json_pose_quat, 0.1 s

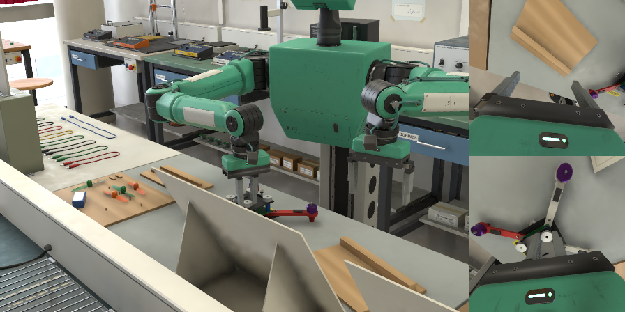R 575 42 83, 0 0 -100, 82 -57 0, 23. L 564 384 171, 0 0 -100, -3 -100 0, 110. Base. Camera 1688 825 680, -76 -56 -33, -58 81 -4
{"right": {"position": [0.575, 0.042, 0.083], "rotation": [0.001, -0.885, -0.466, 0.002], "gripper": 0.023}, "left": {"position": [0.564, 0.384, 0.171], "rotation": [0.002, -1.000, 0.017, 0.000], "gripper": 0.110}, "base": [0.000, 0.000, 0.000]}

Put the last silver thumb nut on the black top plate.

{"right": {"position": [0.575, 0.043, 0.078], "gripper": 0.000}}
